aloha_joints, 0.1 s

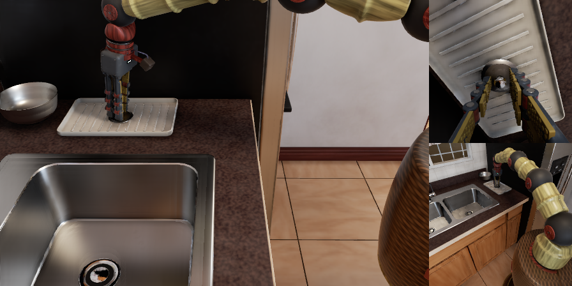R joints 66 64 10 34 0 62 0, 389 -816 205, 7 -17 -98, 92 40 0, 30. Torso joints 242. Camera 837 22 731, -57 -59 -58, -72 70 -1
[1.156, 1.108, 0.171, 0.594, -0.002, 1.077, 0.005, 0.23, 0.242]

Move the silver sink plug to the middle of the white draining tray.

[1.156, 1.114, 0.166, 0.587, -0.002, 1.085, 0.005, 0.53, 0.242]
